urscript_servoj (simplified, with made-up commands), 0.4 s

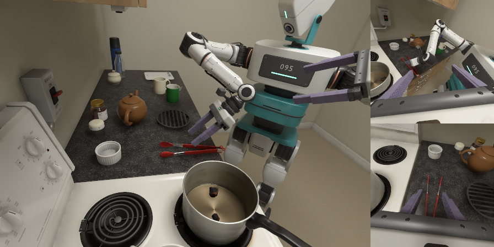R joints 104 24 -115 112 -115 99 136, 498 -205 77, 46 -51 -73, -74 -67 0, 65. L joints 74 42 -34 98 -52 90 -6, 394 81 351, -18 -85 -49, -90 -5 42, 128. Torso joints 405. Camera 1040 75 524, -72 -43 -54, -55 83 8
right: servoj([1.8144, 0.4164, -1.9985, 1.9596, -2.0132, 1.7278, 2.3719])
right: rq_move(126)
left: servoj([1.2967, 0.7412, -0.6018, 1.7191, -0.9102, 1.5728, -0.1064])
left: rq_move(0)
set_torso([0.405])

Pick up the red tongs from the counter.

right: servoj([1.7565, 0.4650, -1.9686, 1.9410, -1.9792, 1.6487, 2.3561])
right: rq_move(95)
left: servoj([1.2967, 0.7411, -0.6019, 1.7182, -0.9101, 1.5733, -0.1069])
